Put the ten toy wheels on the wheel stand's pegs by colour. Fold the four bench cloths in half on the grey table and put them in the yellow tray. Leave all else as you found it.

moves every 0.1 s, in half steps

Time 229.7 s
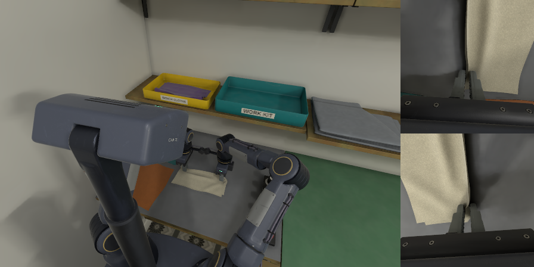C538 R528702416500600500532500595010e567617354 L481702431500600500468500405008e448597377

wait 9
R499494498502500499500 L500496500502500499500
R498486496504500498500 L500488500504500498500
R497476493506500498500 L498478496506500498500
R498468490506500498500 L498468494505500496500
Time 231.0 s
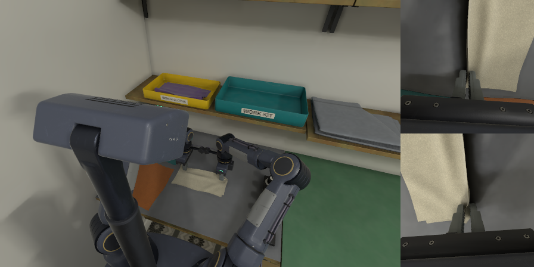C538 R528700416501600502532498595010e567615352 L482700431500600502468502405005e447596375

R496460486507500497500 L496460491507500497495
R495456487509500496500 L495456489511500495500
R494452485515500494500e498472464 L495454487515500494500
R494454485517500495500 L495454487519500494500
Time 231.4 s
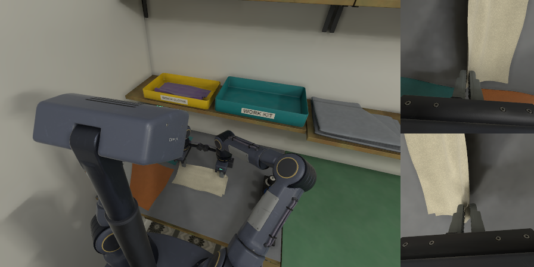C538 R527691413504599510532489594010e566609345 L481691429504599510468511406005e441591368

R496456484519500494500 L495456487519500494500
R496454484519500494500 L495454487517500495500e470478454
R494454485517500493500 L494456485517500495500e469480457
R495456487517500493500 L496456484517500495500e463482459
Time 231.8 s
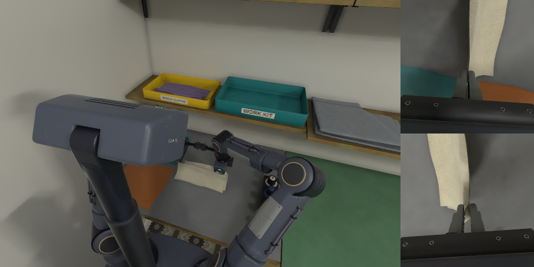C538 R526681410508597523531476592010e564602335 L480682426508597523469525408003e434586358

R495454487519500494500 L495454487518500492500e459486459
R496454484519500494500 L495454487518500492500
R496454484519500494500 L494454485519500494500
R495454487518500492500 L495454487519500494500
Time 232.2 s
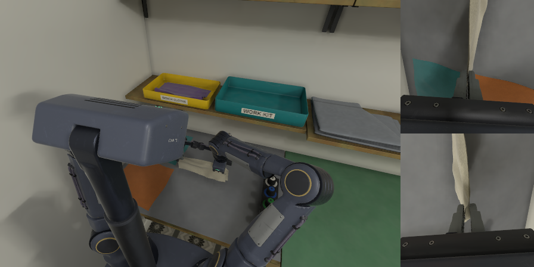C538 R525672407512592537530461587010e562596325 L479672424513592537470539413003e424584349

R495458489517500493500 L497458488517500495500
R495462489515500494500 L495464489516500496500
R496472491512500497500 L496474491511500495500
R498482494 L498482494507500497500
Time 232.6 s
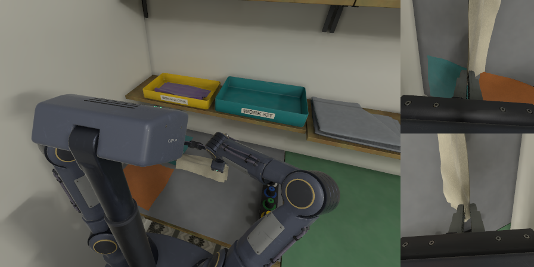C538 R524664405516587547528451582010e559592317 L478664422516587546472549418003e415584345

R501492497502500499500
R499496498
R499498498502500499500
L499498498
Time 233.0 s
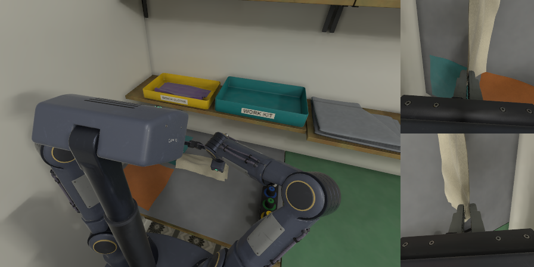C538 R524663405516586548528450582010e559592316 L478664421517586548472550418003e414584345

hold
hold
hold
hold
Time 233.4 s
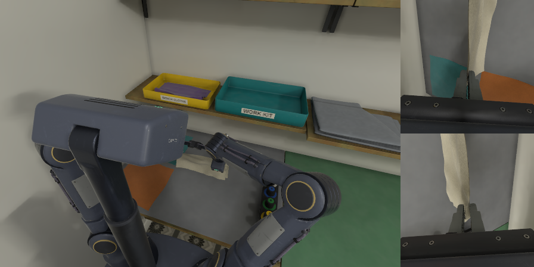C538 R524663405516586548528450582010e559592316 L478663421517586548472550418003e414584344

hold
hold
hold
hold
